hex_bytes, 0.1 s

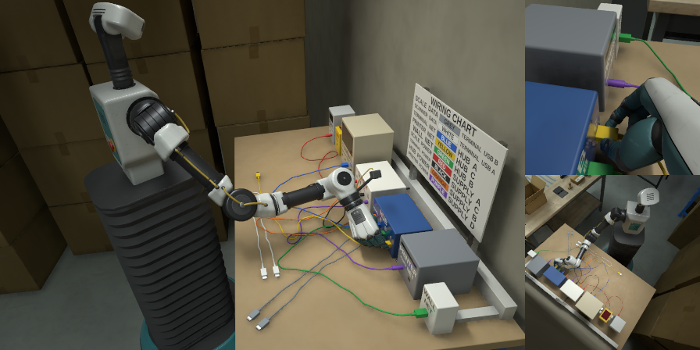R 281 771 789, 55 83 -3, -8 2 -100, 3, tips 13 34 123, 16 58 125, 7 46 63, -10 43 56, -22 42 51. Base. Camera 1658, -6 53 84, 99 10 0

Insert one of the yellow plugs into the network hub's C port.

80980080480280D806FFF800800800800800800800800800800800800800800800800800800
